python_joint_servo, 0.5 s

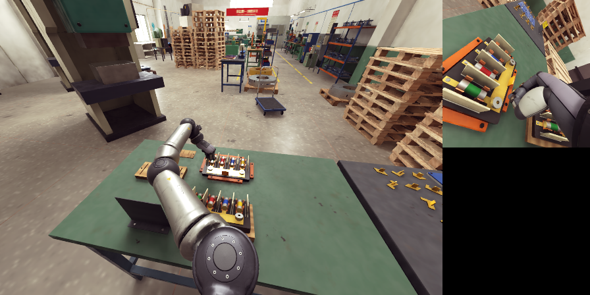R joints 87 36 -89 53 56 -99 104, 220 -625 948, 0 0 -100, -97 26 0, 0, tips 20 39 69, 14 41 105, 5 36 64, -8 34 56. Torso joints 771. Base. Head -80 38. Camera 66 -88 1457, 14 -78 -62, -98 -17 0
arm.servo_j([1.520, 0.621, -1.547, 0.924, 0.983, -1.727, 1.815])
arm.gripper.move(0.000)
arm.move_thumb(0.020, 0.039, 0.069)
arm.move_index(0.014, 0.041, 0.105)
arm.move_middle(0.005, 0.036, 0.064)
arm.move_ring(-0.008, 0.034, 0.056)
torso.move(0.771)
base.move(0.000, 0.000, 0.000)
head.move(-1.396, 0.662)

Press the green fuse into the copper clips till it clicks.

arm.servo_j([1.473, 0.493, -1.566, 1.242, 1.007, -1.343, 1.297])
arm.move_thumb(0.017, 0.037, 0.067)
arm.move_index(0.014, 0.041, 0.104)
arm.move_middle(0.005, 0.037, 0.062)
arm.move_ring(-0.008, 0.034, 0.055)
torso.move(0.773)
